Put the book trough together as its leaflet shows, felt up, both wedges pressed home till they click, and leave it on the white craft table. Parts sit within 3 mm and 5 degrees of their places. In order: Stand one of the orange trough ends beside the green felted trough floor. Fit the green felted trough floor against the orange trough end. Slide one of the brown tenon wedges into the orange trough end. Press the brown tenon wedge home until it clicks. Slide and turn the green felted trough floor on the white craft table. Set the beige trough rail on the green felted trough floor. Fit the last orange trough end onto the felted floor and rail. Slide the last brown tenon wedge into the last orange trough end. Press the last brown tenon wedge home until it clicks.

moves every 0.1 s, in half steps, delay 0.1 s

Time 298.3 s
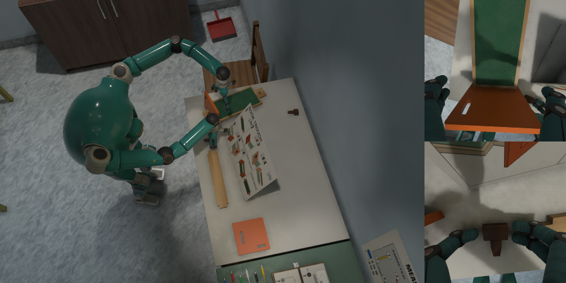C565 R481960464493600499507500400044t500469631i512530631m488530632e425907420 L496925511493600498544501410126t500587638i512415640m488416640e441863558

Ri500488500m500490499
Rt500505498i500499499m500498498
Rt500510496i500495498m500495497
Rt500515493i500492496m500491495
Rt500515493i500489496m500489495
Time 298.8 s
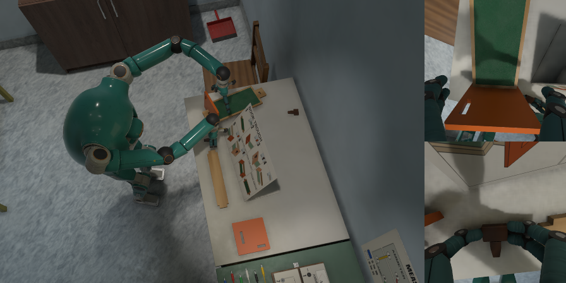C565 R481960464493600499507500400036t500473630i512526630m488526631e425907420 L496925511493600498544501410126t500587638i512415640m488416640e441863558

hold
hold
R498494500
R498484500
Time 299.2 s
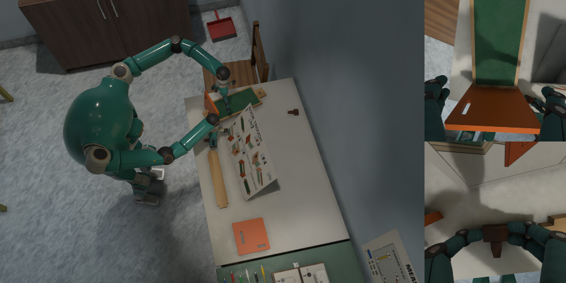C565 R480960464493600499507500400034t500474630i512526630m488526630e425907420 L496925511493600498544501410126t500587638i512415640m488416640e441863558

R500466500502500498500
R502450504501498494500e508490485
R499448508504494485500e505504473
R496454515509488473500
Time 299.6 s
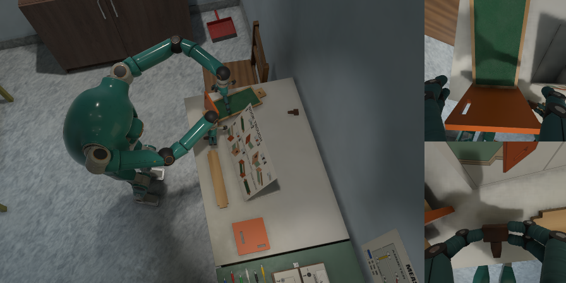C565 R481950465499600501509501400034t500474630i512526630m488526630e426906416 L496925511493600498544501410126t500587638i512415640m488416640e441863558

R494468519515482460500
R495480525518480452500
R491484529520478447500
R490482533520478445500
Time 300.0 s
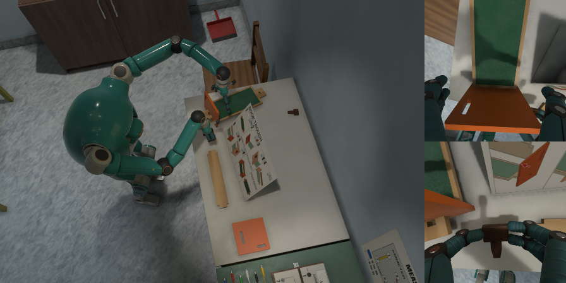C565 R480945470532593516525508404034t500474630i512526630m488526630e421918405 L496925511493600498544501410126t500587638i512415640m488416640e441863558

R484478536522482445500
R478474539524486445500e457550459 L500500500
R471468542524490445500e454548467
R465462546526494445500e450548482
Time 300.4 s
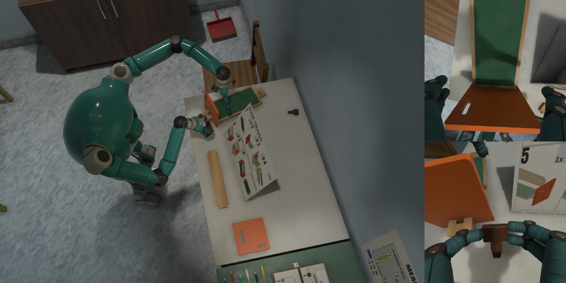C565 R476938479564568535540510409034t500474630i512526630m488526630e411929397 L496925511493600498544501410126t500587638i512415640m488416640e441863558

R460456551523498443500e447548498
R456454556519500441500e449544514
R462458555514500446500e456536523
R474468549510500452500e467526526
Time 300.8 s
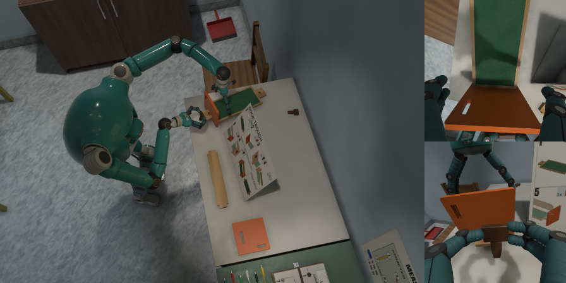C565 R468928491585531543544505410034t500474630i512526630m488526630e401938399 L496925511493600498544501410126t500587638i512415640m488416640e441863558

R495494541506500467500e478514521
R513518529502500482500
R518524518
R515522508
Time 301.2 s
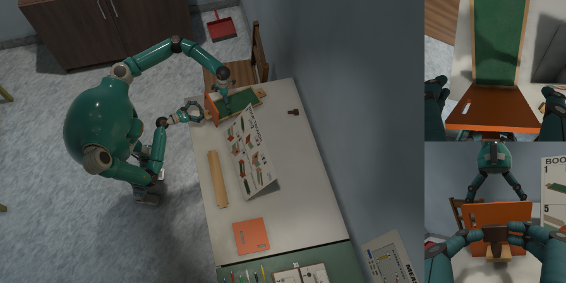C565 R469929498588516544545500410034t500474630i512526630m488526630e398941403 L496925511493600498544501410126t500587638i512415640m488416640e441863558

R510512503
hold
hold
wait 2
R508504503
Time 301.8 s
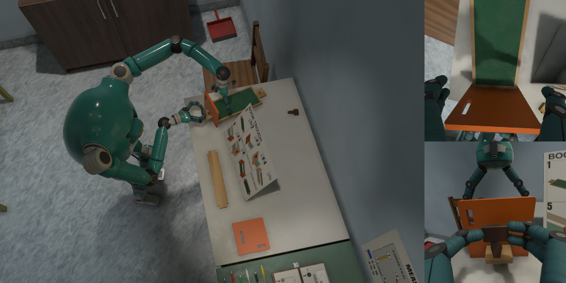C565 R470931498588516544545500410034t500474630i512526630m488526630e398941404 L496925511493600498544501410126t500587638i512415640m488416640e441863558

R517510506
R527516511e496502519
R534518512502502498500e489506527
R529518511e493504523
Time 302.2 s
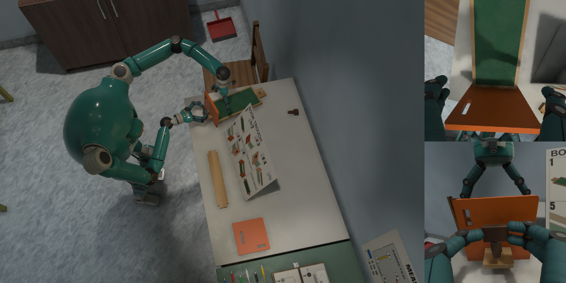C565 R474932500588516544544500410034t500474630i512526630m488526630e398941406 L496925511493600498544501410126t500587638i512415640m488416640e441863558

R521514508
R513506505
hold
hold
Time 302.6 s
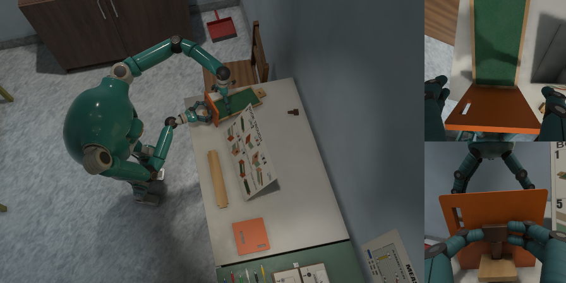C565 R479935501589514543544500410034t500474630i512526630m488526630e397941409 L496925511493600498544501410126t500587638i512415640m488416640e441863558

hold
hold
R504502504498502500500
R511504507
R509506507
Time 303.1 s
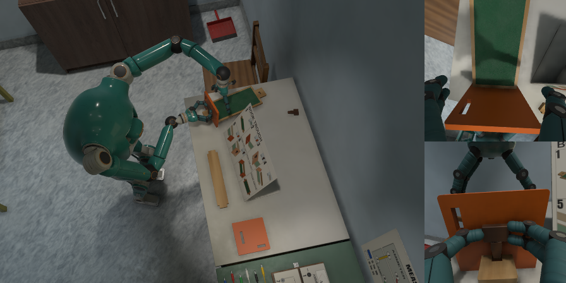C565 R480935502589515542543500410034t500474630i512526630m488526630e397941410 L496925511493600498544501410126t500587638i512415640m488416640e441863558

R502508502e489506509
R498512500m500490497e479512509
R498514498e481512508
Re486506504
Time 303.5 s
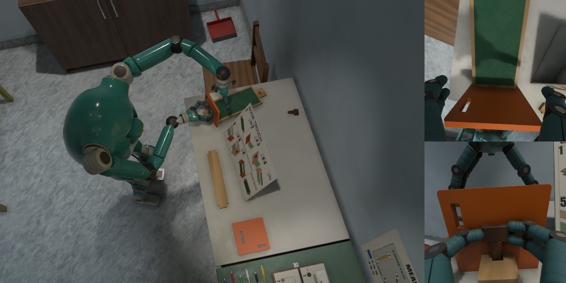C565 R480938502589515543543500410034t500474630i512526630m488526631e394942412 L496925511493600498544501410126t500587638i512415640m488416640e441863558

hold
hold
R500504500
hold
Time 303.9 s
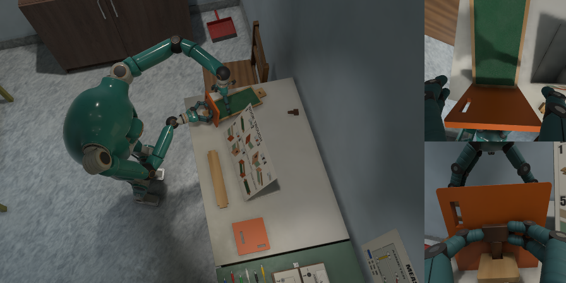C565 R480938502589515542543500410034t500474630i512526630m488526631e394942413 L496925511493600498544501410126t500587638i512415640m488416640e441863558

hold
R502498500
R502492500
R500490500
R498496498500500498500
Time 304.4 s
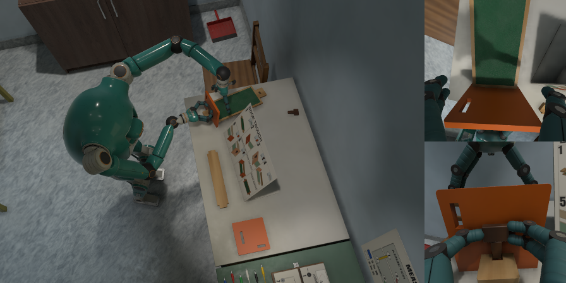C565 R480937502589515542543500410034t500474630i512526630m488526631e394942413 L496925511493600498544501410126t500587638i512415640m488416640e441863558

R498506498
R498512500
hold
hold
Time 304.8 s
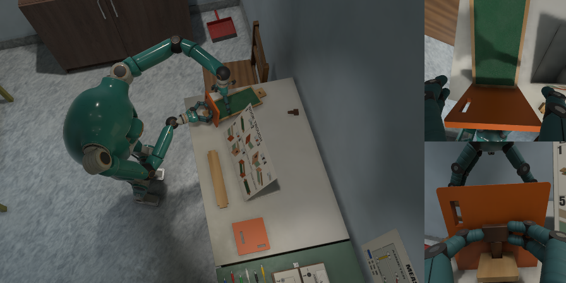C565 R480938502589514542543499410034t500474630i512526630m488526631e393943413 L496925511493600498544501410126t500587638i512415640m488416640e441863558

R500500500
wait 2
R500512500
R498522498
R498526498
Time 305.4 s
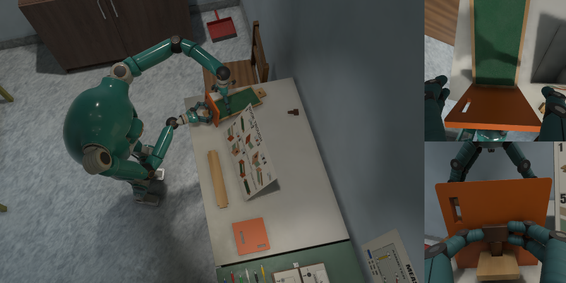C565 R480940502589514542543499410034t500474630i512526630m488526631e393943413 L496925511493600498544501410126t500587638i512415640m488416640e441863558

R498524498t500511495i500492497m500492498
R498516500t500504498i500497499m500497499
Rt500499500i500501500m500501500
R500500500t500498500i500502500m500502500
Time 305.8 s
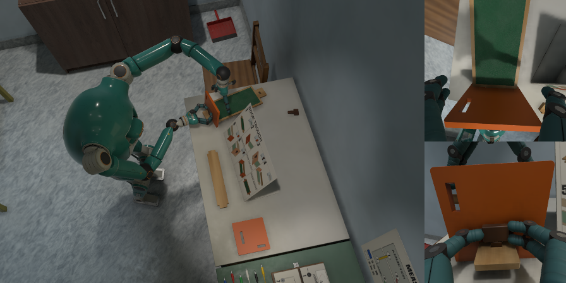C565 R479944502589514542543499410036t500474630i512526630m488527631e390944413 L496925511493600498544501410126t500587638i512415640m488416640e441863558

Rt500497500i500503500m500503500
Rt500496501i500504500m500504500
Rt500495500
Rt500497500
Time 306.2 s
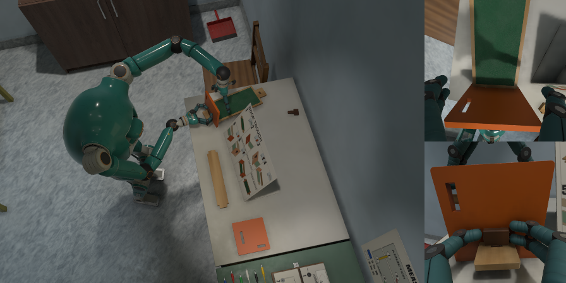C565 R479944502589514542543499410043t500470630i512530630m488530631e390944413 L496925511493600498544501410126t500587638i512415640m488416640e441863558

hold
hold
R500496500
R500482500
R500468502
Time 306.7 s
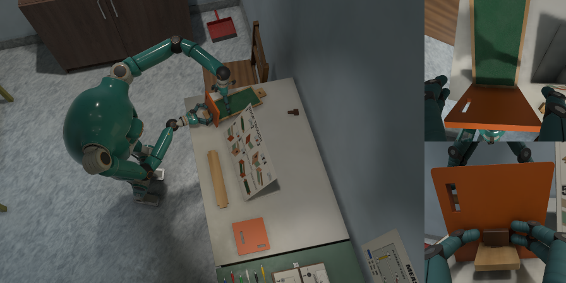C565 R479943502589514542543499410047t500468630i512531630m488532631e390944413 L496925511493600498544501410126t500587638i512415640m488416640e441863558

R495460513
R491462525
R486476532
R486494532
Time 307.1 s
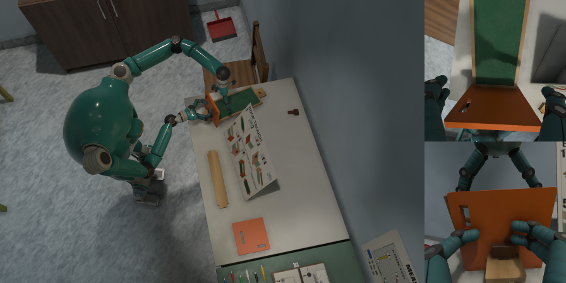C565 R478935506589514543543499410047t500468630i512531630m488532631e392943415 L496925511493600498544501410126t500587638i512415640m488416640e441863558

R492508519
R497514508
R500520500
R498522500
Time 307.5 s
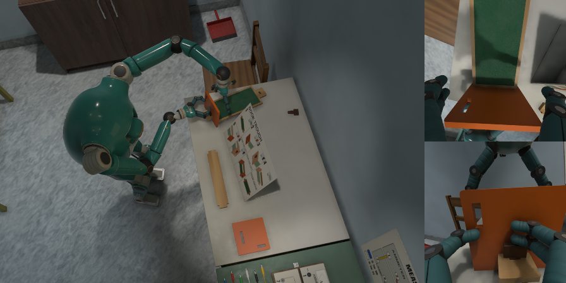C565 R476938509589514542543499410047t500468630i512531630m488532631e390943419 L496925511493600498544501410126t500587638i512415640m488416640e441863558

R498522500
R498524498m500500499e498504496
R500524498
hold
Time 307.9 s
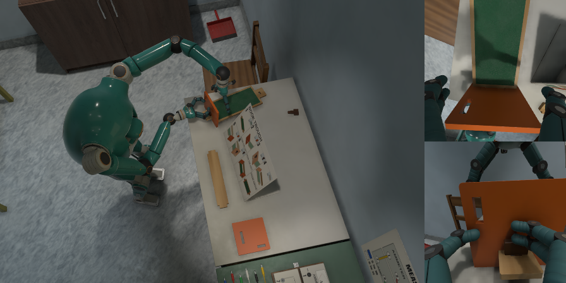C565 R476939510589513543543498410047t500468630i512532630m488533631e390943419 L495925511493600498544501410126t500587638i512415640m488416640e441863558

Rm500498499
hold
R502518496
R501510494m500497500
R497496494i500500501
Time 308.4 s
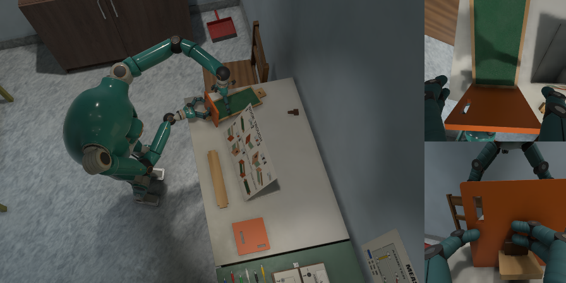C565 R476939510589513543544497410048t500468630i512532630m488533631e390943419 L495925511493600498544501410126t500587638i512415640m488416640e441863558

R484476488i500500501
R466454482m500498499e492508483
R447446474m500500499e485512478
R436450469m500501500e475516477
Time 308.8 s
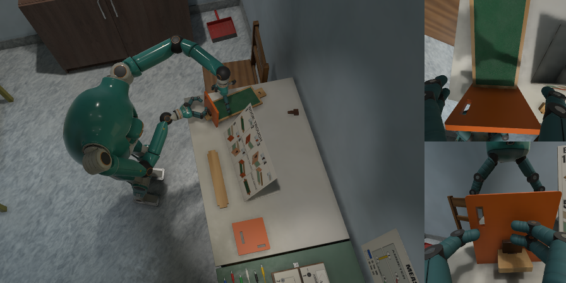C565 R469931506589514543543499410046t500468630i512532631m488530630e388945416 L496925511493600498544501410126t500587638i512415640m488416640e441863558

R444464472e478514480
R464476482e484508488
R481488490e491504495
Re498502500
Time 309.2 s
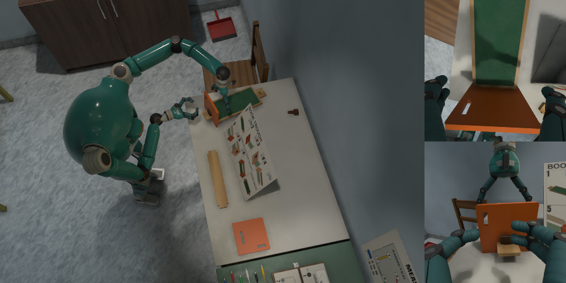C565 R460925501589514543543499410047t500468630i512532631m488531630e385947413 L496925511493600498544501410126t500587638i512415640m488416640e441863558

hold
hold
hold
R504498483495498507500 L502500502t500501499i500499499m500498499
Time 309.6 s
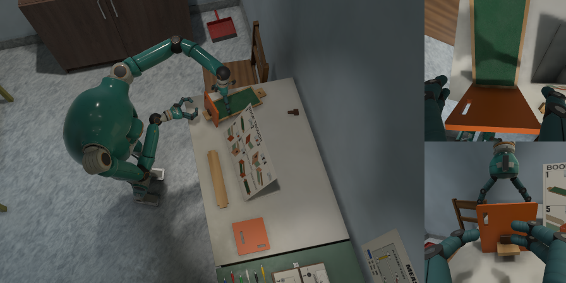C565 R460925501589514543543499410047t500468630i512532631m488531630e384947413 L496925511493600498544501410126t500587638i512415640m488416640e441863558

R508494463488492514500 L506500503
R515488438479484523500e557476439 L513500505m500498499e503494494
R520486415469480530500e579458420 L517500504500502500500
R523482401464476534500e587444415 L521500506
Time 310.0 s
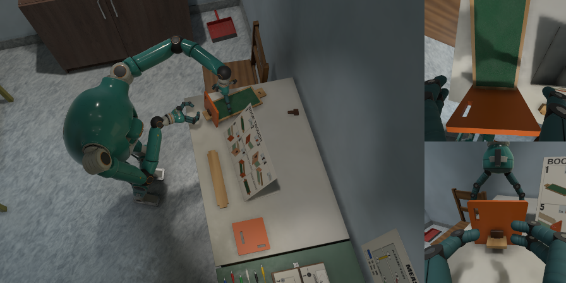C565 R463923488581535547552493415047t500468630i512532631m488531630e395942401 L498925512493600497544501410126t500588637i512414639m488414639e441862556

R520482399462472535500i500500499e581434418 L519500508
R518480395461470531500e569430415 L519500510
R516480393465470524500e550430416 L519498508
R514482394468470516500e530438414 L517500506
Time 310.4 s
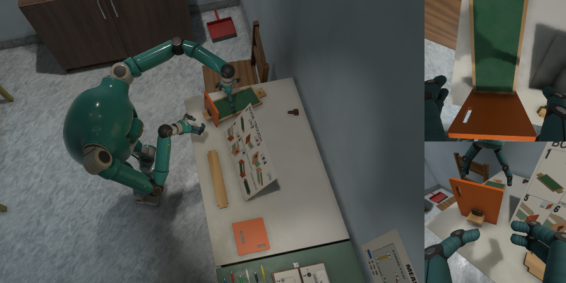C565 R466919465560564549572485432047t500468630i512531630m488531630e410928382 L502925514493600497544501410126t500588637i512414639m488414639e443863554

R512480394471470509500e516442414 L517500506
R508480396473468507500 L519500508
R506482395473468507500 L519500508
R500482397472472503500 L517498508
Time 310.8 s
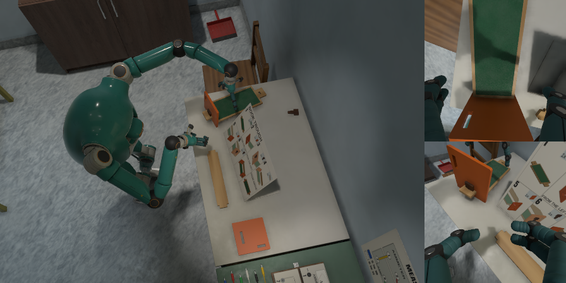C565 R468916445546575547585478452047t500468630i512532630m488531630e412919368 L506925515493600497544501410126t500588637i512414639m488414639e444863552

R494484398473478497500 L517498506
R486484397475480493500 L517498508
R480486396475482491500 L517500508
R478486398475484491500 L519500506
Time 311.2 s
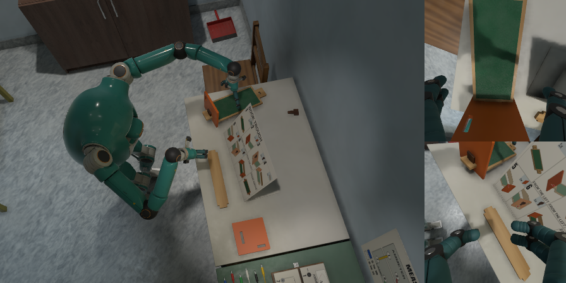C565 R465912419542583538591466475047t500468630i512532630m488531630e405907349 L510924517493600497544501410126t500588637i512414639m488414639e446864548

R474486398475486489500 L519500506
R466484401477492491500 L519500508500500498500
R459482406479498492500 L519498508
R451482409481504492500 L519498508
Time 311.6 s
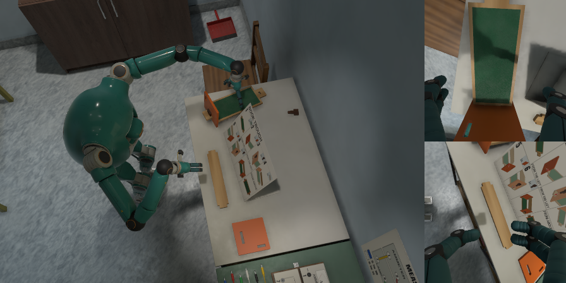C565 R459908400545585528589457487047t500468630i512532630m488531630e395902338 L514924518493600497544501410126t500588637i512414639m488414639e447865545

R445482410481508492500 L517500506500502500500
R444482416483508492500e417478459 L517500506
R449482423485508494500e422486471 L515498506
R463488442487506495500 L513500505
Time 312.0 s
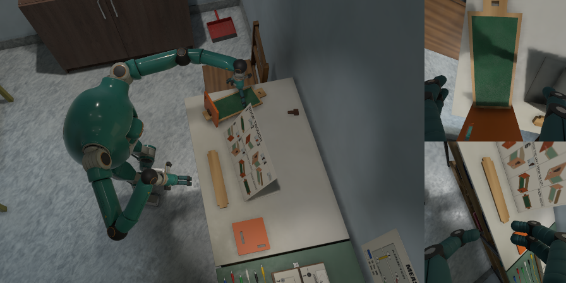C565 R446904378552584513585449489047t500468630i512532630m488531630e373896326 L517924520493600497543500410126t500588637i512414639m488414639e449866538

R475492463492506497500 L508498503
R490498481496504498500
R497498494 L502500502
R500500500
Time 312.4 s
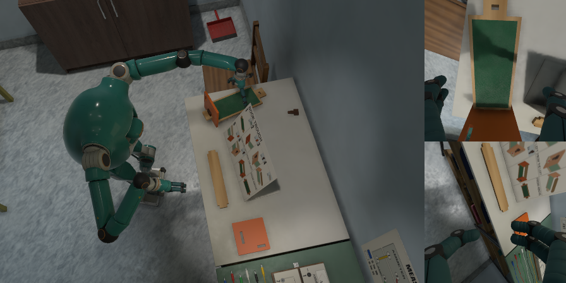C565 R443903373554584508584447489047t500468630i512532630m488531630e368895324 L519924520493600497543500410126t500588637i512414639m488414639e449866536

hold
hold
L496514500
L492534499500498500500
L486558498
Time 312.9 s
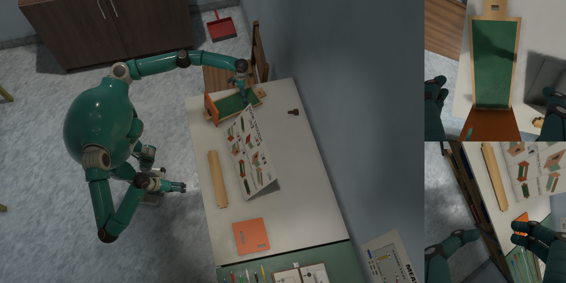C565 R443903373554584508584447489047t500468630i512532630m488531630e368895324 L518926520493600497543501410126t500588637i512414639m488414639e449867538

L484576498
L482582498500498500500
L482578498
L488564497
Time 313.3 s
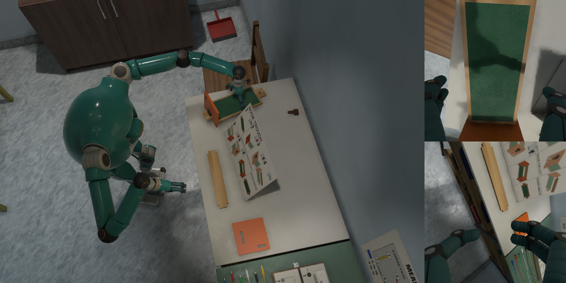C565 R443903373554584508584447489047t500468630i512532630m488531630e368895324 L515942520493600498544501410126t500588637i512414639m488414639e447875543

L494548499
L496532498
L498518498
L500508500
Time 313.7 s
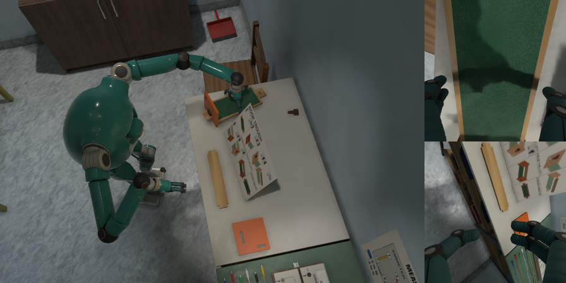C565 R443903373554584508584447489047t500468630i512532630m488531630e368895324 L513951520493600497544501410126t500588637i512414639m488414639e447879543

hold
L500500500
Lt500497502i500503502m500503502
Lt500490507i500511507m500511507
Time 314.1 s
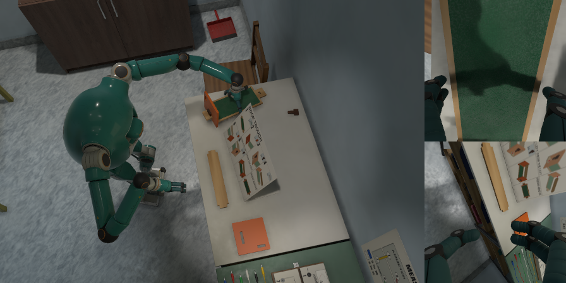C565 R443903373554584508584447489047t500468630i512532630m488531630e368895324 L513952519493600497544501410126t500587638i512414639m488414639e447879542

Lt500490507i500511507m500511507
Lt500489506i500511506m500511506
Lt500489503i500502501m500502501
Lt500493502i500506502m500506502
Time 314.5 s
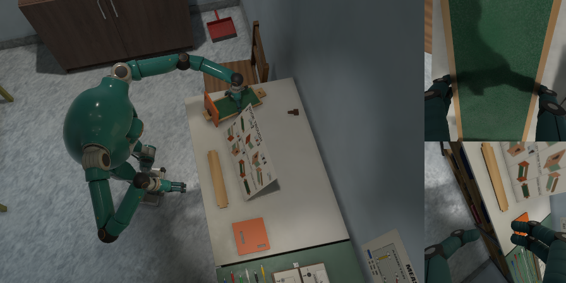C565 R443903373554584508584447489047t500468630i512532630m488531630e368895324 L513952520493600497544501410126t500579644i512422645m488422645e447879542

Lt500484505i500515505m500515505
Lt500476507i500524507m500524507
Li500522507m500522507
Lt500474508i500522507m500522507
Lt500473507
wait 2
L491502495500496500500
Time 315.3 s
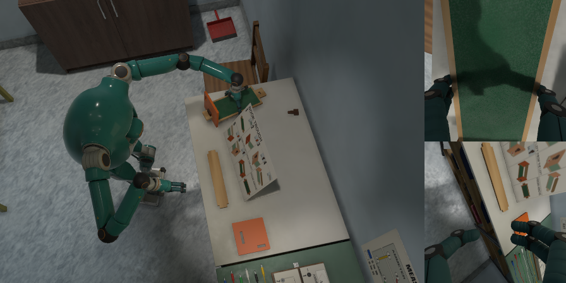C565 R443903373554584508584447489047t500468630i512532630m488531630e368895324 L513952519493600497544501410126t500577644i512423645m488423645e447879542

L481502490500490500500
L464502482500484500500
L451500474500480500500
L444500468500476502500
